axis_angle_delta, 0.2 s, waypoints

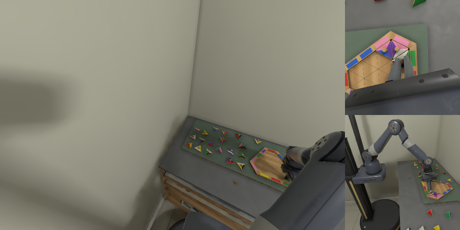R 554 -287 63, 7 -37 -93, -98 -20 1, 10. Base. Camera 17 190 768, 68 33 -66, 44 -90 0

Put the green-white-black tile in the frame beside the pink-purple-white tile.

position: 0.1 0.0 -0.9; rotation: 0.58 0.65 0.49 0.2; gripper: 0.0
base: 0.0 0.0 0.0
